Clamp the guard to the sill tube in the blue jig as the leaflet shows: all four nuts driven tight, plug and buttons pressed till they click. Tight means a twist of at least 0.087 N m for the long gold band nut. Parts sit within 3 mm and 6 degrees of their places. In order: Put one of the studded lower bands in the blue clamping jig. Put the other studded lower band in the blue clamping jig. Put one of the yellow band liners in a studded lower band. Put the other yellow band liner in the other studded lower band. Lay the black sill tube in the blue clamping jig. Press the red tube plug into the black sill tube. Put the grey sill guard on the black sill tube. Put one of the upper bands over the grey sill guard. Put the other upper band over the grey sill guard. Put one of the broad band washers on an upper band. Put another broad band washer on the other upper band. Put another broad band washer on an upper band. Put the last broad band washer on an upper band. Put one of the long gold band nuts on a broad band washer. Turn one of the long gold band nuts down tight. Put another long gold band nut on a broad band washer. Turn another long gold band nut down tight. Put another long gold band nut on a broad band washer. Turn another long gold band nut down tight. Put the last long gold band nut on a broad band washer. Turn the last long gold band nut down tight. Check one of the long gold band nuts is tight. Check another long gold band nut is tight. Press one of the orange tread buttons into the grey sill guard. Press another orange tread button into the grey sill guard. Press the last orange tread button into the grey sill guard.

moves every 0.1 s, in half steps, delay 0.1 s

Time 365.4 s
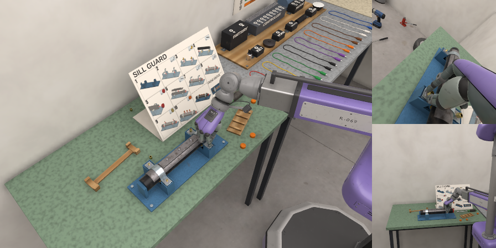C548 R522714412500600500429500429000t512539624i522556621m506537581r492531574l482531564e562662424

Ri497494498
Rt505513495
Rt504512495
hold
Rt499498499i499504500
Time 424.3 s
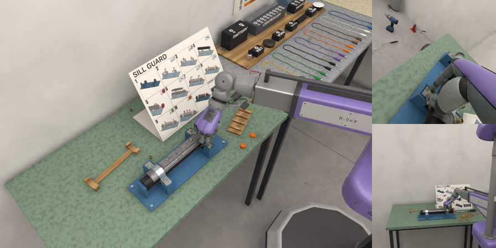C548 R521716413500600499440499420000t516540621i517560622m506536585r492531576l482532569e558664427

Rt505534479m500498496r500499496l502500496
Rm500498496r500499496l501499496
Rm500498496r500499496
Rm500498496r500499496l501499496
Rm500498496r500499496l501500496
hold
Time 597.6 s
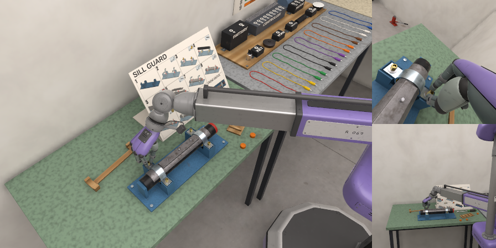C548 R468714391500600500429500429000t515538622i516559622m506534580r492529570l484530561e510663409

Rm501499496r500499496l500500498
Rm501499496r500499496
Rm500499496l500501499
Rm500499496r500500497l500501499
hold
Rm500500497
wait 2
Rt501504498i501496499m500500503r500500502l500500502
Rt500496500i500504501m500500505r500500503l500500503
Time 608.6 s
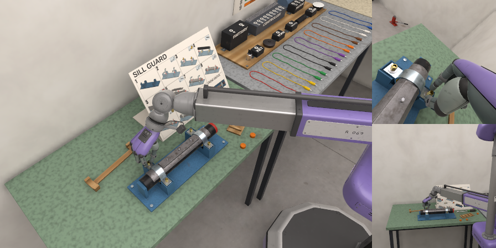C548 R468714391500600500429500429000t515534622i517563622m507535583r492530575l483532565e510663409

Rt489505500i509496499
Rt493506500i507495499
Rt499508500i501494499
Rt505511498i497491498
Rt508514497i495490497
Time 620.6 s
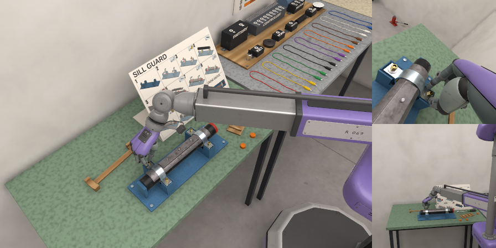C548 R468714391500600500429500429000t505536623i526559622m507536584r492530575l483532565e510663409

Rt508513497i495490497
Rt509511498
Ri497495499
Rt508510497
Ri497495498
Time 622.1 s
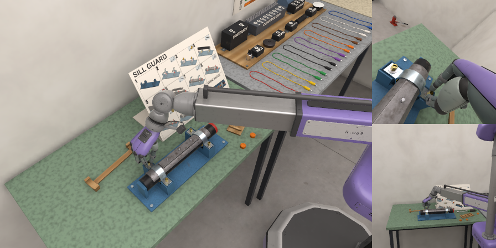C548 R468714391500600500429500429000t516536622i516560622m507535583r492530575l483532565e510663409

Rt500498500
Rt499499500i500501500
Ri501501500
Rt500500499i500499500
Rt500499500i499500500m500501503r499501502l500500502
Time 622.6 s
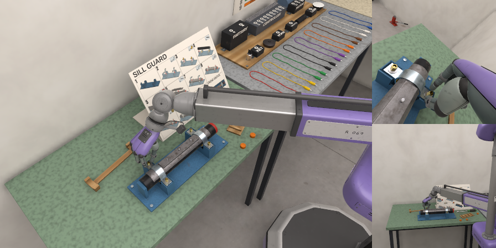C548 R468714391500600500429500429000t516534622i516563622m507535583r492530575l483532565e510663409

Rt499499500i499500500m499501504r499502503l499501506
hold
R504498501
R504500501
hold
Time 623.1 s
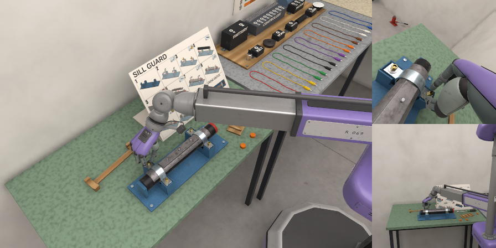C548 R468715391500600500429500429001t515533622i516563622m506536587r491532578l482532570e510663409

R502500502
R502498502502500502500
hold
hold
Rt500502501i500498500
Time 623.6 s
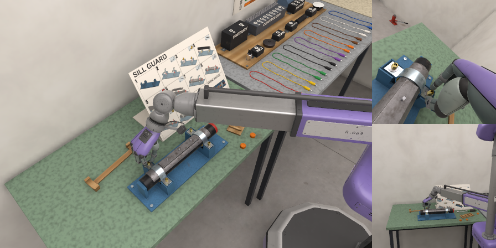C548 R468715392499600501429500429001t515533622i516563622m506536587r491532578l481532570e510663409

Rt500504500i501495499
Rt500505500
Rt500505500i501496499
Rt500504500i499503500
Rt500500499i499506501
Rt501504497i500501500m500499498r500499498l501500499
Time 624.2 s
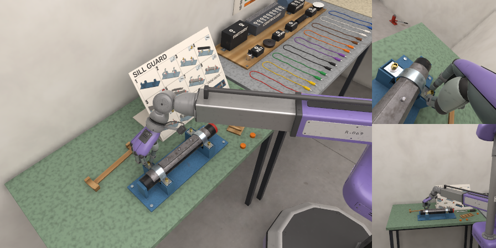C548 R468715392499600501429500429000t515538622i516561622m506536587r491532578l481532570e510663409

Rt501508496i501495499m501498496r500499496l502499496
Rm501498496
Rm500498496r500499496l502499496
Rm500498496r500499496l502499496
Rm500498496r500499496l501499496
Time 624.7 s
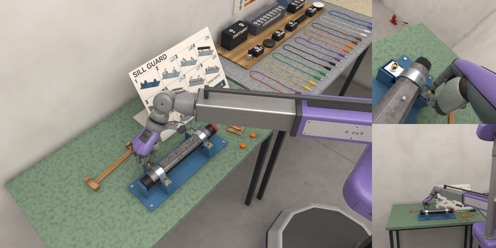C548 R468715392499600501429500429000t515539621i516561622m507535584r492531575l483531566e510663409

Rm500498496r500499496l501499496
Rm500499496r500499496l501500496
Rm500499496r500499496
Rm501499496r500499496l500500498
Rm501499496r500499496l500500498
Rm500499496r500500496
Rm500499496r500500496l500501499
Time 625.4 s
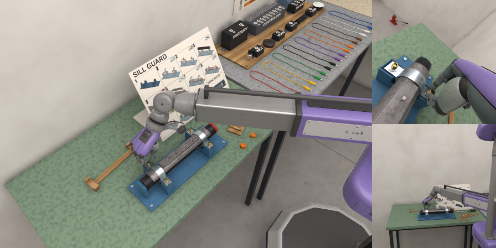C548 R468715392499600501429500429000t515539621i516561622m507532576r492528567l483530558e510663409

Rm500499496l500501499
Rr500500497
Rm500500497
hold
Rm500501498
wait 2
Ri501493498m500500502r500500501l500500501
Rt500498500i500502500m500500503r500500503l500500502
Rt499495500i500505500m500500505r500500504l500500503
Rt496496500i503505500m500501504r500501504l500500504
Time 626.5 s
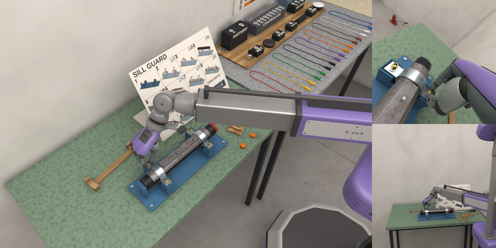C548 R468715392499600501429500429000t515538621i516561622m507532572r492528566l483531557e510663409

Rt492500500i507501500m500501504r500501504
Rt490504500i510497500l500500503
Rt491505500i508495500m500501503r500500502
Rt498507500i503494500r500500502l500501502
Rt504509499i497491499
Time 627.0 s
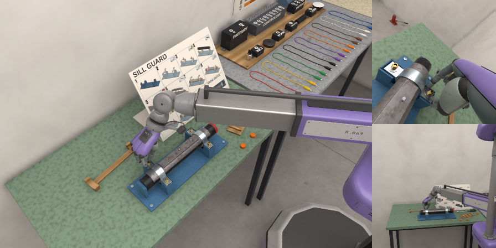C548 R468715391499600501430500429000t504538621i527561622m507534577r492529571l483531562e510663409

Rt508512497i495489498m500500502r500501502
Rt509510498i496493498l500500501
hold
Rt507508497m499499502l500500501
Rt507509496i497496498
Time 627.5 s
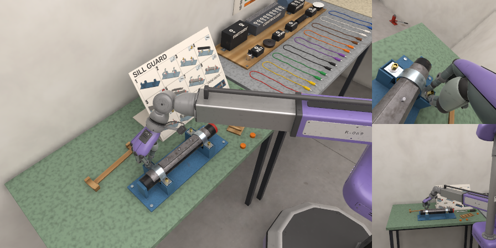C548 R468715391499600501430500429000t509540622i523555621m507535578r492530573l483532563e510663408

Rt508509496i497495498m499499503
Rt508509496i496495498r500500501
Rt508510495
Ri498492497
Rt506510495l500500501
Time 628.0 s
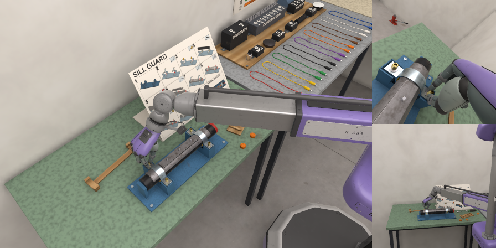C548 R468715392499600501430500429000t514540621i518559622m506534580r492530574l483532564e510663409

Rt502500500i498501500
Rt501497500i498504500
Rt501495500i499506500
Rt498496500i501504500
Rt494499500i506502500
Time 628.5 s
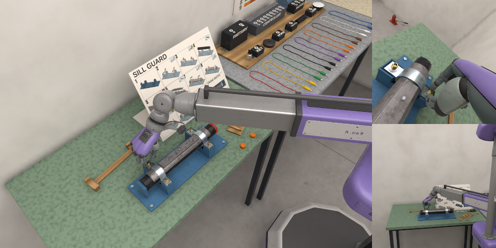C548 R468715392499600501429500429000t516536621i516564622m506534581r492530574l483532564e510663409

Rt490503500i510498500
Rt489506500i510495500
Rt494507500i505494500
Rt501509499i499492499
Rt507512497i496490498
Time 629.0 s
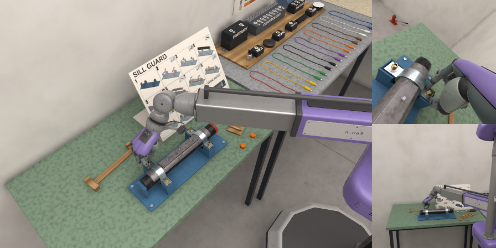C548 R468715392499600501429500429000t505537622i527560622m506535581r492530574l483532564e510663409

Rt508514496i495490497
Rt508510497i497495498
Ri497496499
Rt507509497
Rt507509496i497495498
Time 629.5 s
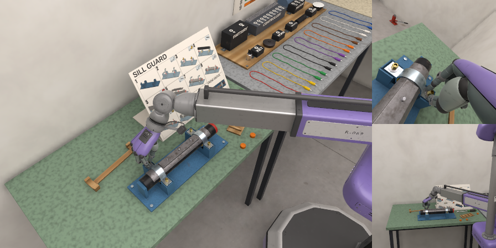C548 R468715391499600501430500429000t510540622i522557622m506536581r492530574l483532564e510663409

Rt507510495
Ri497493497
Rt506510495i497492497
hold
Rt505511496
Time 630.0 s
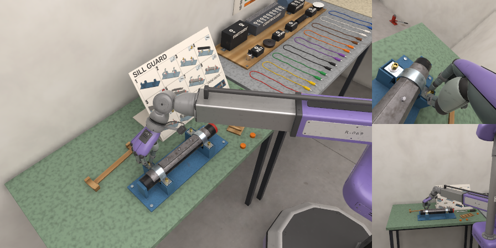C548 R468715391499600501430500429000t515539621i517559621m506535581r492530574l483532564e510663409

Rt501499499i499503500
Rt501496499i499506500
Rt499496499i500506500
Rt495497500i504503500
Rt491501500i509499500
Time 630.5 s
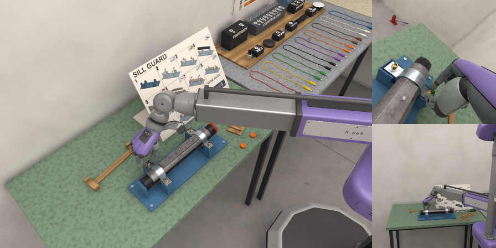C548 R468715392499600501429500429000t516536620i516565621m506534581r492530574l483532564e510663409

Rt489504500i510496500
Rt492506500i507494500
Rt499507500i502493500
Rt505510499i497491499
Rt508513497i495490497
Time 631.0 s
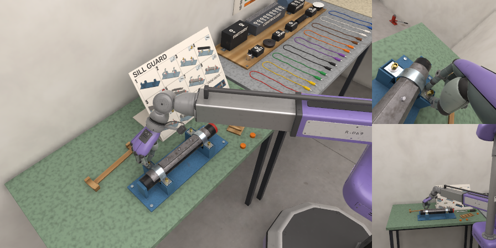C548 R468715392499600501429500429000t505538621i526558622m506535581r492530574l483532564e510663409

Rt508510498i496494498
hold
Rt507509497i498496499
Rt507509496i497495498
hold
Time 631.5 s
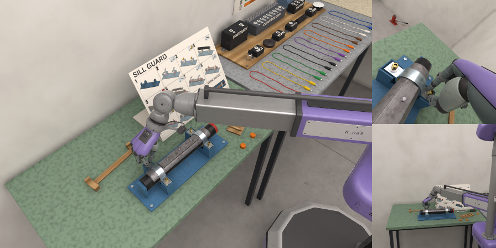C548 R468715391499600501430500429000t510540622i522557622m506536581r492530574l483532564e510663408

Rt507510495i497493497
Rt507510495i497493497
hold
Rt506511496i499491498
Rt502500500i499502501
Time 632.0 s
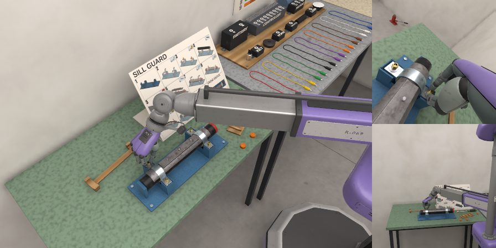C548 R468715391499600501430500429000t515539621i517560621m506534581r492530574l483532564e510663409

Rt501496500i499505500
Rt500495500i499505500
Rt497497499i502504499
Rt493500499i507500499
Rt489504500i510497499
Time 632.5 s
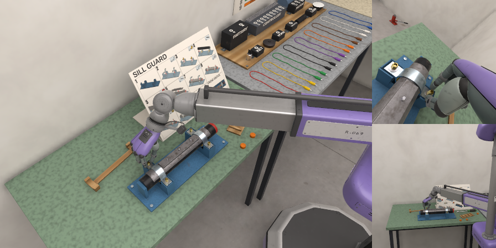C548 R468715392499600501429500429000t515535621i517565622m506534581r492530574l483532564e510663409

Rt489505500i509495500
Rt495507500i504494500
Rt503509499i499492499
Rt508512498i496490498
Rt509510498i495493498
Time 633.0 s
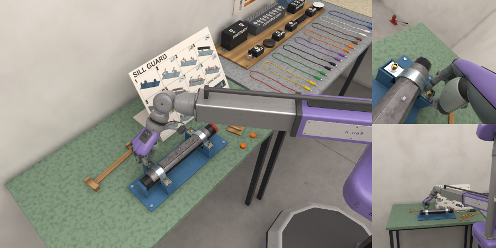C548 R468715392499600501429500429000t506539622i526556621m506536581r492530574l483532564e510663409

hold
Rt506509497
Rt507510496i498496498
Ri497495498
Rt508510495
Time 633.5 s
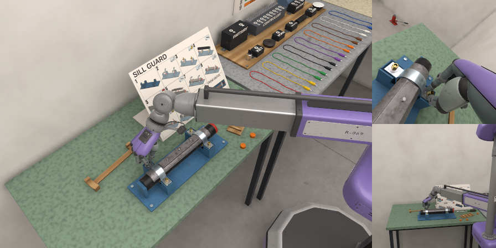C548 R468715391499600501430500429000t510539622i522556622m506536581r492530574l483532564e510663408

Ri497493497
Rt507511495
hold
Rt502500499i498501500
Rt501498499i498504500
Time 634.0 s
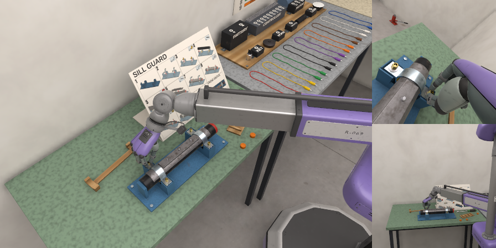C548 R468715392499600501430500429000t516539621i517560622m506534581r492530574l483532564e510663409

Rt501496499i499506500
Rt499496500i501504500
Rt494498500i505502500
Rt490502500i509498500
Rt489505500i510495500
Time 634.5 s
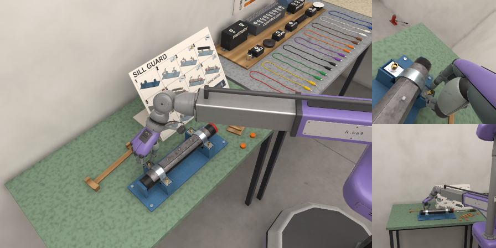C548 R468715392499600501429500429000t511535621i521564622m506534581r492530574l483532564e510663409

Rt493507500i506494500
Rt500508499i501493499
Rt506511498i496491498
Rt508513497i495490498
Rt508509498i496495499
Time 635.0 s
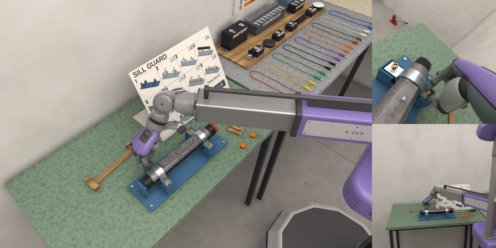C548 R468715391499600501430500429000t508540621i524556621m506536581r492530574l483532564e510663409

hold
Rt507509497
Rt507509496i498495498
Rt508510496i497495498
Rt508510495i497494497
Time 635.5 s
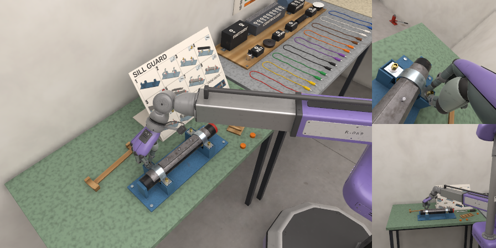C548 R468715391499600501430500429000t511540622i522557622m506535581r492530574l483532564e510663408

Ri497493497
Rt506510495
Ri499491498
Rt501499500i498502501
Rt501496500i498505500
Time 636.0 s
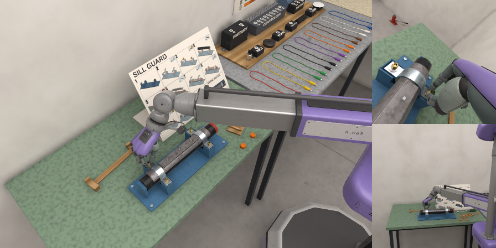C548 R468715392499600501430500429000t516539621i517560622m506534581r492530574l483532564e510663409

Rt500495500i499505500
Rt497497500i503504500
Rt492500500i508500500
Rt489504500i511496499
Rt490506500i509495499
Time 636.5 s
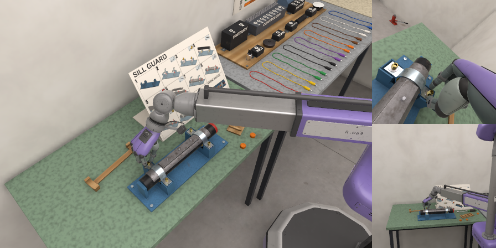C548 R468715392499600501429500429000t511535621i521564623m506534581r492530574l483532564e510663409

Rt497507499i503494499
Rt504510498i498492498
Rt508513497i495489498
Rt509510498i496493498
hold
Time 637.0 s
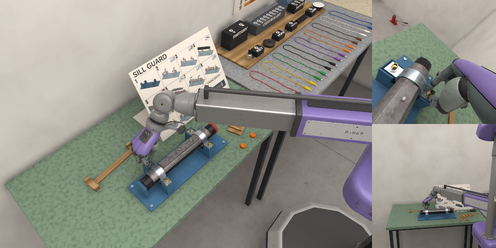C548 R468715391499600501430500429000t508540622i524555621m506536581r492530574l483532564e510663409

Ri497496498
Rt507509496
Ri497495498
Rt508510495i497495498
Ri497493497
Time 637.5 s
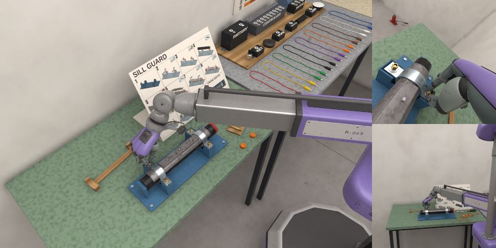C548 R468715391499600501430500429000t511539621i521557622m506535581r492530574l483532564e510663408

Rt507511495i497492497
hold
Rt502500499i498502500
Rt501497499i499504500
Rt500496499i499506500
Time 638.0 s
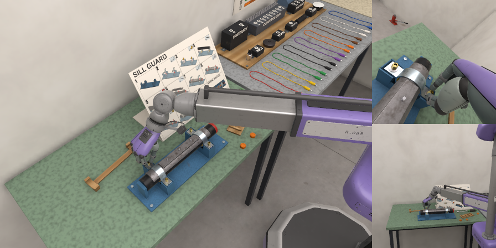C548 R468715392499600501430500429000t516538621i516561622m506534581r492530574l483532564e510663409

Rt498497500i501504500
Rt494499500i506502500
Rt490503500i510498500
Rt489505500i510495500
Rt494506500i505494500
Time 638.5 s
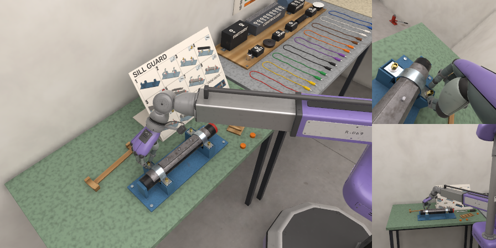C548 R468715392499600501429500429000t509537620i523564622m506534581r492530574l483532564e510663409

Rt501508499i500492499
Rt507512498i496490498
Rt508513497i495490497
Rt508509498i497495499
Ri497496499
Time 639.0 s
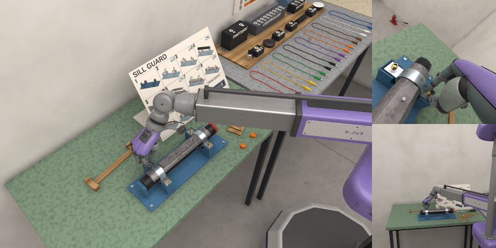C548 R468715391499600501430500429000t508540622i523555621m506536581r492530574l483532564e510663409

Rt507509497
Rt507509496i497495498
Rt507510496i497495498
Rt508510495
Ri497493497
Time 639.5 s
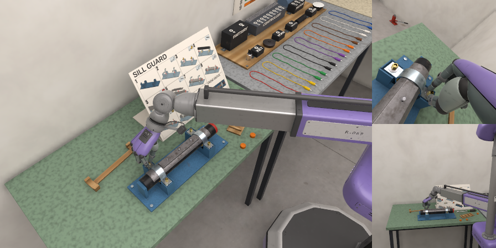C548 R468715391499600501430500429000t512539622i520558622m506535581r492530574l483532564e510663409

hold
Rt505511496i499491498
Rt502499499i499503500
Rt501496499i499506500
Rt500496500i500506500
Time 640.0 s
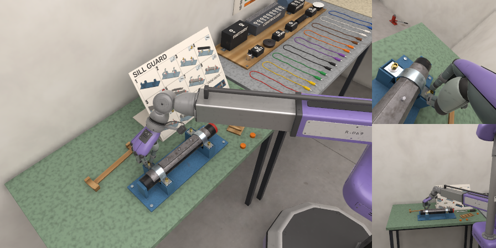C548 R468715392499600501429500429000t516538621i516562622m506534581r492530574l483532564e510663409

Rt495497500i504503500
Rt491501500i509499499
Rt489504500i511496499
Rt492506500i507494499
Rt498507499i501493499
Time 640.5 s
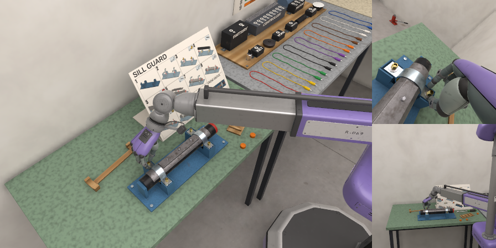C548 R468715392499600501429500429000t506537621i526562622m506534581r492530574l483532564e510663409

Rt505510498i497491498
Rt508513497i495490498
Rt508510498i496494499
Rt507509498i497496499
Rt507509497
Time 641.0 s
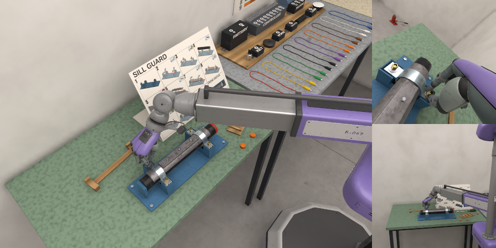C548 R468715391499600501430500429000t509540622i523556621m506536581r492530574l483532564e510663408

Rt507509496i498496498
Rt507510496i497495498
Rt508510496
Ri497493498
Rt507511495
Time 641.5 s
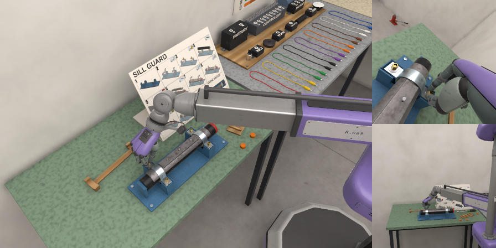C548 R468715391499600501430500429000t513539622i519559622m506535581r492530574l483532564e510663409

hold
Rt502500499i499502500
Rt501497499i498505500
Rt501496499i499506500
Rt498497500i502504500
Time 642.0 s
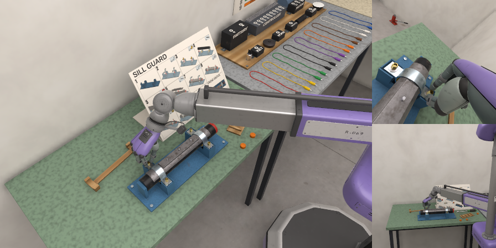C548 R468715392499600501429500429000t516537621i516562622m506534581r492530574l483532564e510663409

Rt493499500i507501499
Rt489503500i510497499
Rt489506500i509495500
Rt495507500i504494500
Rt503509499i499492499
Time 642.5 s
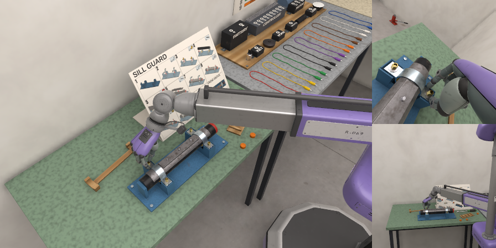C548 R468715392499600501429500429000t505537621i527561622m506535581r492530574l483532564e510663409

Rt508513497i495490497
Rt510511498
Ri497495499
Rt507509497i498496499
Ri498495498
